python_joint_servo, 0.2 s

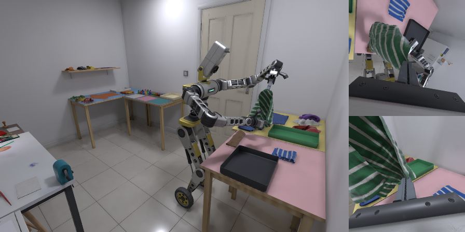R joints 69 31 -92 95 -122 1 14, 517 75 960, 41 89 -21, 91 -42 -1, 2. L joints 93 43 -57 78 117 -101 57, 479 172 1181, -2 -62 -79, 18 -78 60, 2. Torso joints 403. Base. Camera 762 -1213 1429, -61 71 -34, 76 65 -2
right.servo_j([1.212, 0.541, -1.601, 1.651, -2.126, 0.023, 0.238])
right.gripper.move(0.002)
left.servo_j([1.626, 0.759, -0.988, 1.366, 2.041, -1.762, 0.998])
left.gripper.move(0.002)
torso.move(0.403)
base.move(0.000, 0.000, 0.000)

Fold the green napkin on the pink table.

right.servo_j([1.024, 0.559, -1.349, 1.736, -2.245, 0.222, 0.223])
right.gripper.move(0.000)
left.servo_j([1.631, 0.763, -0.980, 1.376, 2.023, -1.789, 0.906])
left.gripper.move(0.000)
